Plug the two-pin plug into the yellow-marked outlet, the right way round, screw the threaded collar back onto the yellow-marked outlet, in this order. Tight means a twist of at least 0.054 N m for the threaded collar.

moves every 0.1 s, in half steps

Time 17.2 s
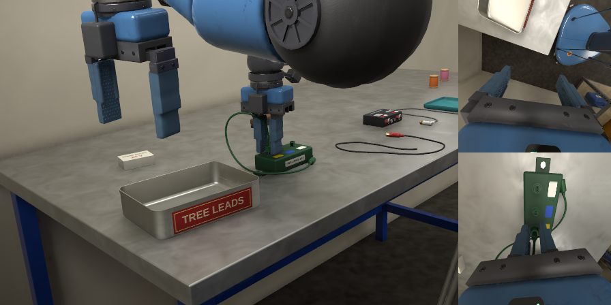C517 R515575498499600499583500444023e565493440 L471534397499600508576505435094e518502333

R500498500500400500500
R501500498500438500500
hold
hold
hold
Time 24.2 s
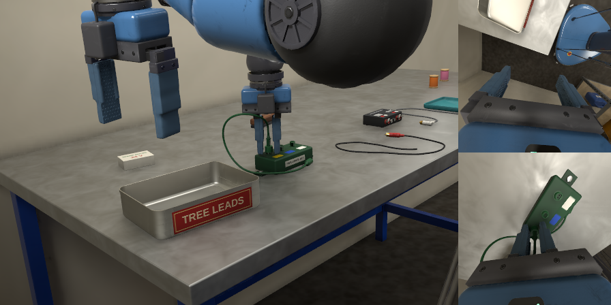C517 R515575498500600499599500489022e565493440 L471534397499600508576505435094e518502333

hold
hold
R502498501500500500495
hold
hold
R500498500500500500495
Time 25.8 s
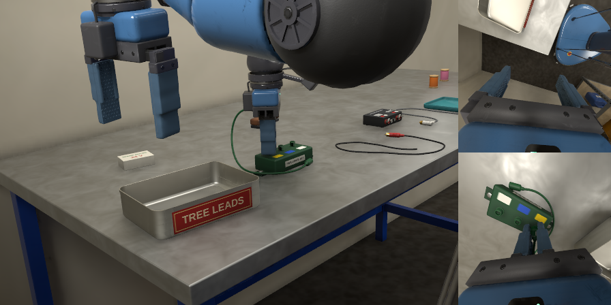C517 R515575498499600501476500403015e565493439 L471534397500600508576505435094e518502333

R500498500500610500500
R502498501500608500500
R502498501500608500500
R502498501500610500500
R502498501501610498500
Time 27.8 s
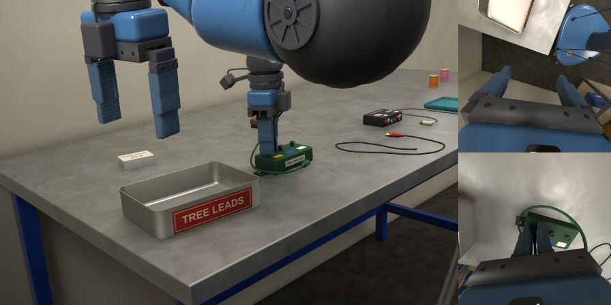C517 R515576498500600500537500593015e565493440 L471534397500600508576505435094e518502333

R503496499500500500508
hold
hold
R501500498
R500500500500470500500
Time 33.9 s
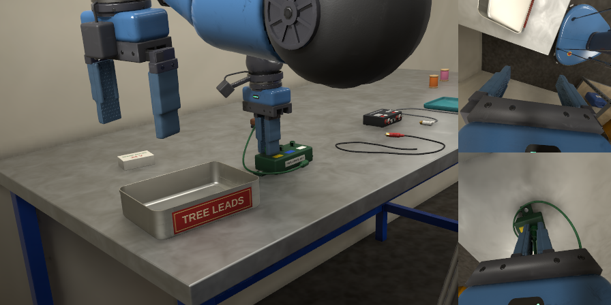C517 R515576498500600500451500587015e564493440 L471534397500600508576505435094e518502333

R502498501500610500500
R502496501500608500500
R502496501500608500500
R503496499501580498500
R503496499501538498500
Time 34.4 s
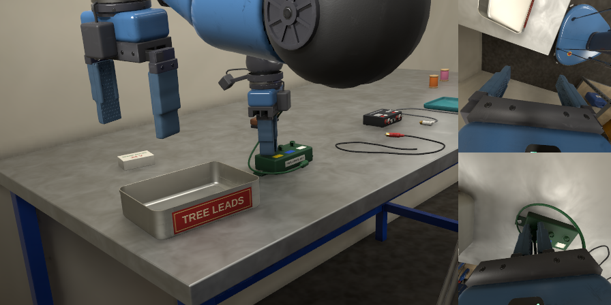C517 R515576498500600499533501594015e564493440 L471534397500600508576505435094e518502333

hold
hold
R503496499500498500510
R503496499500498500507
hold
hold
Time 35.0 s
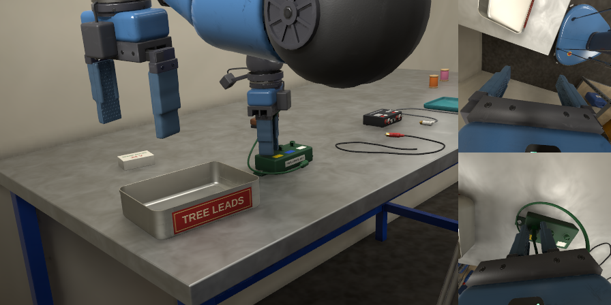C517 R515575498500600499537500593025e565493440 L471534397500600508576505435094e518502333

R501500498500490500500
R500500500500450500500
R500500500500410500500
R500500500500392500500
R500500500500390500500
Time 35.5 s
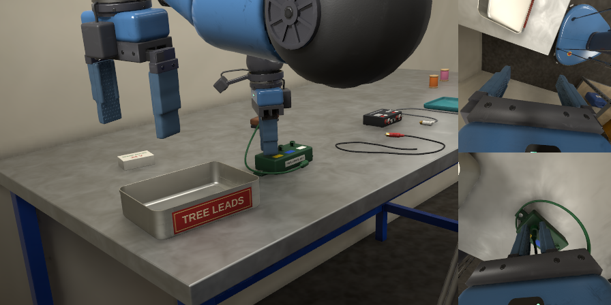C517 R516575498500600500491500600022e565493440 L471534397500600508576505435094e518502333

R500500500500392500500
R500498500500392500500
R500498500500390500500
R500500500500392500500
R500500500500392500500
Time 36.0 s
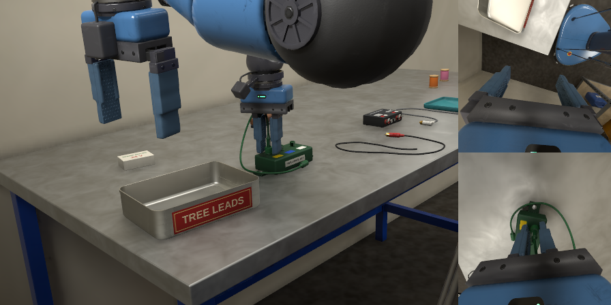C517 R515575498500600501406500533022e565493439 L471534397499600508576505435094e518502333

R501500498500390500500
R501500498500390500500
R500500500500390500500
R500498500501392498500
R500498500501392498500
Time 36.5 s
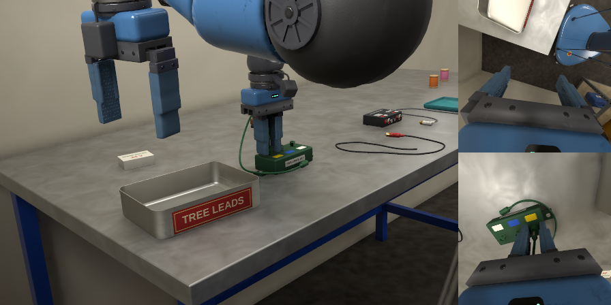C517 R515575498500600501424500436022e565493439 L471534397499600508576505435094e518502333

R500500500498392499500
R500500500498390499500
R500498500500390500500
R500500500500392500500
R501500498500392500500
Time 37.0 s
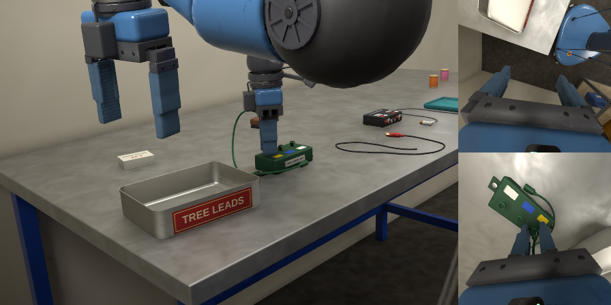C517 R515575498500600500516500401022e565493440 L471534397499600508576505435094e518502333

R500498500500390500500
R500498500500390500500
R500500500500390500500
R501500498500392500500
R500500500500402500500
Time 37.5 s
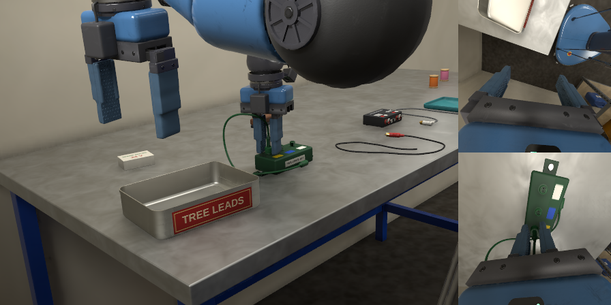C517 R515575498500600500589500455022e565493440 L471534397499600508576505435094e518502333

R500500500500440500500
hold
hold
R502500501500500500495
hold
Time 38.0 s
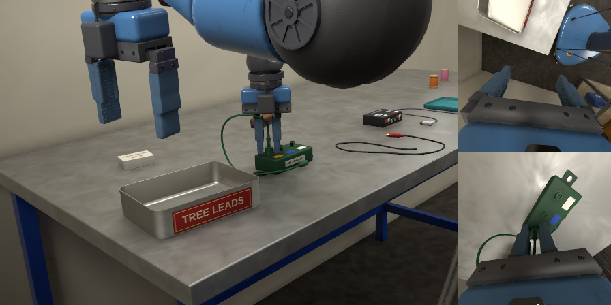C517 R515575498500600499599500490022e565493440 L471534397500600508576505435094e518502333

R500498500
hold
R501500498500500500495
hold
hold
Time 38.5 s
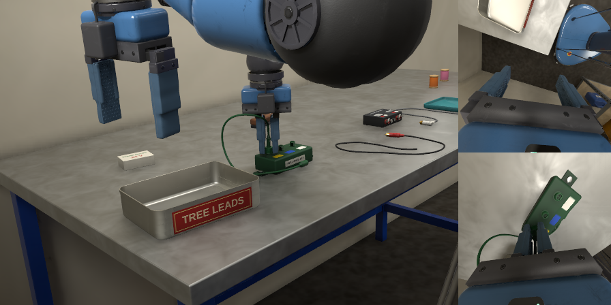C517 R515575498500600500599500490015e565493440 L471534397500600508576505435094e518502333

R501500498500500500495
R501500498500512500500
R501500498500552500500
R501500498500590500500
R501500498500606500500
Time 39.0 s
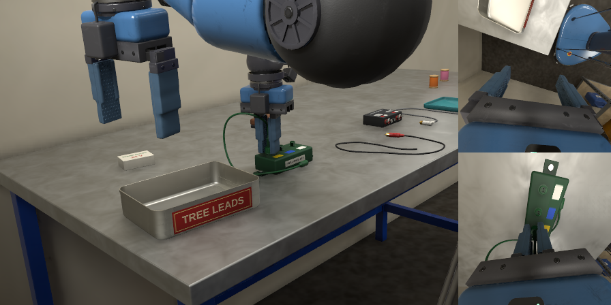C517 R515575498500600500584500446015e565493440 L471534397500600508576505435094e518502333

R500500500500608500500
R500500500500608500500
R500500500500608500500
R500500500502610501500
R500500500502610501500
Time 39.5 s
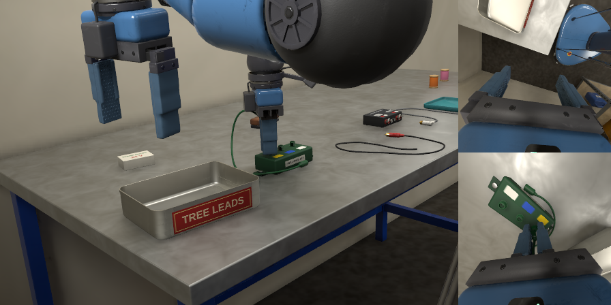C517 R515575498500600500496500400015e565493439 L471534397499600508576505435094e518502333

R500500500500610500500
R500500500500608500500
R500498500500608500500
R500498500502610501500
R500498500502610501500
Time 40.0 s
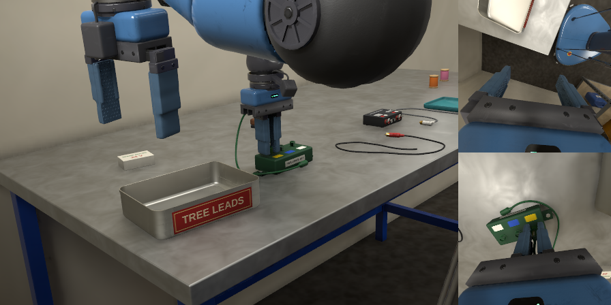C517 R515575498500600500417500444015e565493439 L471534397500600508576505435094e518502333

R502498501500608500500
R502498501500610500500
R502498501500610500500
R502498501502608501500
R502498501501610498500
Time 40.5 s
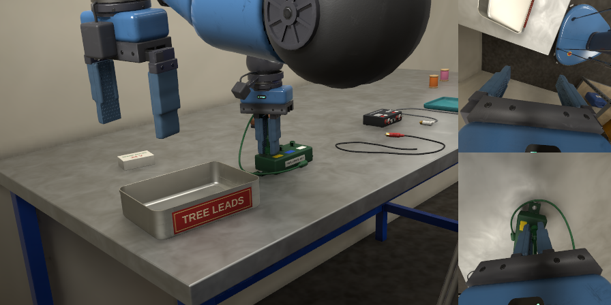C517 R515575498500600500409500542015e565493439 L471534397500600508576505435094e518502333

R502498501501610498500
R502498501500608500500
R502498501500610500500
R503498499500610500500
R500498500502610501500
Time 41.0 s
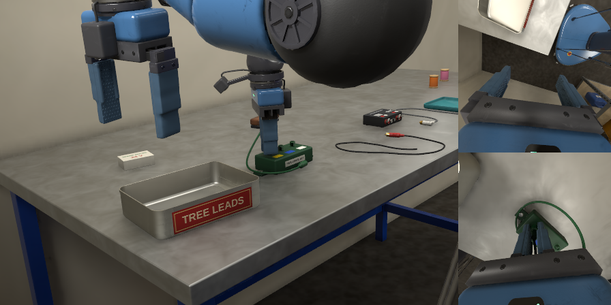C517 R516575498500600499500501600016e565493440 L471534397499600508576505435094e518502333

R498498499500600500500
R500498500500560500500
R500498500
hold
hold
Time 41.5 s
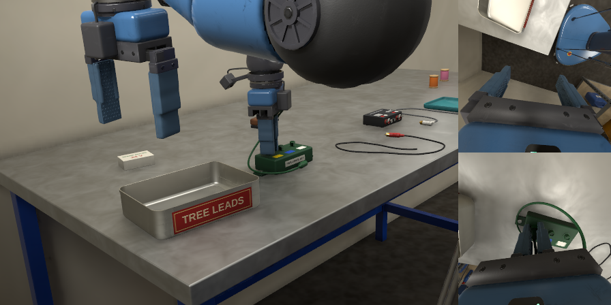C517 R516575498500600499536501593015e565493440 L471534397500600508576505435094e518502333

hold
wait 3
R500498500500500500511
hold
hold
hold
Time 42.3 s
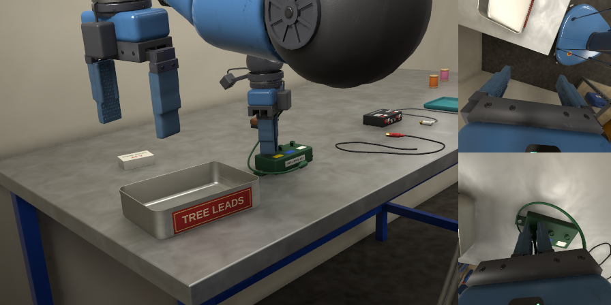C517 R516575498500600499536501593016e564493440 L471534397499600508576505435094e518502333

hold
R500498500
R500496500500500500503
R500482500
R501462498500500500506
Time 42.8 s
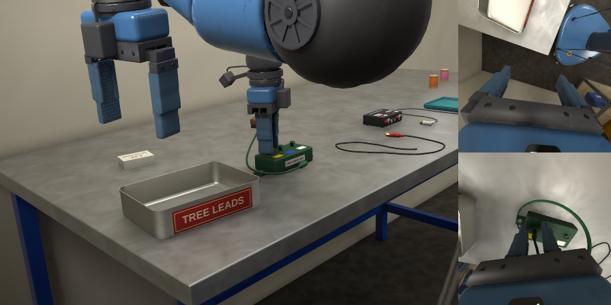C517 R515573498500600499536501593029e565493440 L471534397500600508576505435094e518502333

R501438498
R502422496502500501509
R503412493506500502500
R506412485509500504511
R511424474517500507500
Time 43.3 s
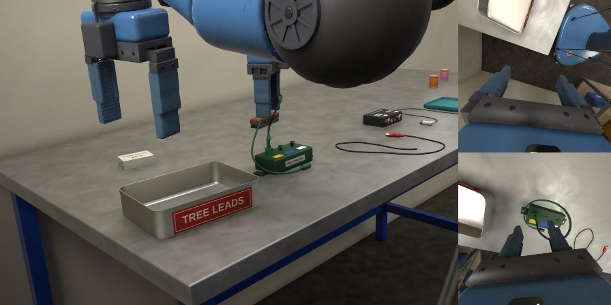C517 R516553496498600504536497593055e569496434 L471534397500600508576505435094e518502333

R514442467523500507505
R515460469521502507500
R510474480513500505500
R504488491506500502500
R501496498502500501500
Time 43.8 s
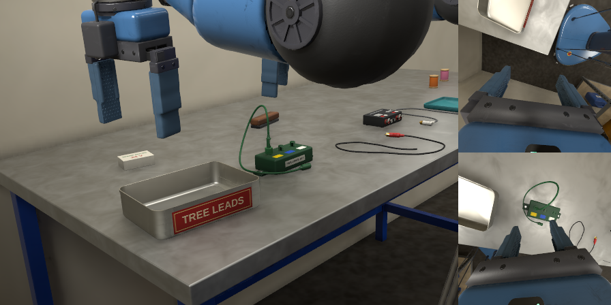C517 R519542490492598519537485592060e577501423 L471534397499600508576505435094e518502333

hold
hold
R500500500
hold
R501500498
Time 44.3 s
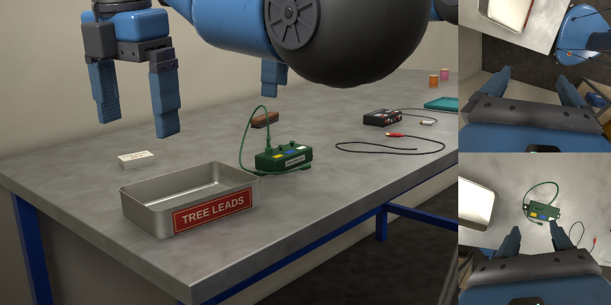C517 R519542490492598519537485592060e577501423 L471534397500600508576505435094e518502333

hold
R500502500
hold
hold
hold
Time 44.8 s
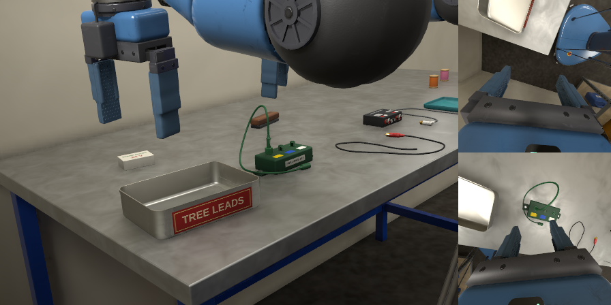C517 R519543490492598519537485592060e577501422 L471534397500600508576505435094e518502333

hold
hold
hold
hold
hold
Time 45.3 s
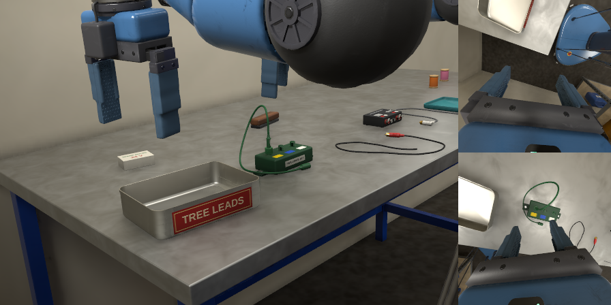C517 R519543490492598519537485592060e577501422 L471534397499600508576505435094e518502333

hold
hold
hold
hold
hold
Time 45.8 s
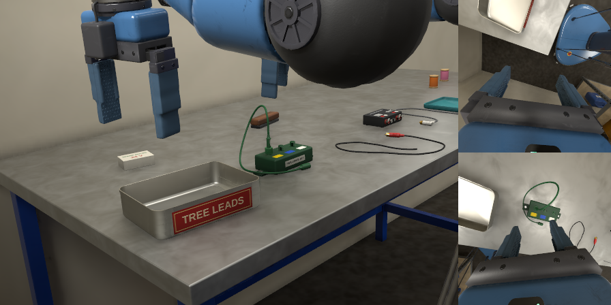C517 R519543490492598519537485592060e577501422 L471534397499600508576505435094e518502333

done
